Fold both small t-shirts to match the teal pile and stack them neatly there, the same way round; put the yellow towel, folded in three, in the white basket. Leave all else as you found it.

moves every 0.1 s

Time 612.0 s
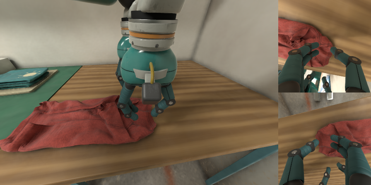C536 R505541288498600507400498501030t500476645i512523646m488523646e579474285 L498541320500600499593501537030t500524646i512477647m488477647e430476286 E500536

R516505498 L513505499501496500500
R511503499 L509504499501497500500
R505502500
R502501500
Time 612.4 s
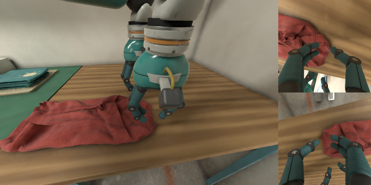C536 R509543288499600507400499501030t500476645i512523646m488523646e584475283 L501543319500600500591500541030t500524646i512477647m488477647e434477286 E500536

L500500500
R500500500500501500500
hold
hold
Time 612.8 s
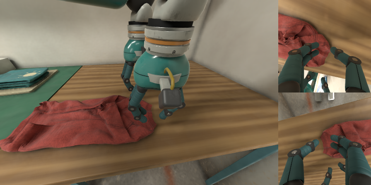C536 R509543288499600507400499502030t500476645i512523646m488523646e584475283 L501543319500600500591500541030t500524646i512477647m488477647e434477286 E500536

R500501500500499501500t500499500i500501500m500501500 L501502500499499501500t500501500i500499500m500499500
R501503500500499502500 L503504499
R503506501500498503500e509500497 L505506498498498503500
R504508501501497504500 L506507497497497504500
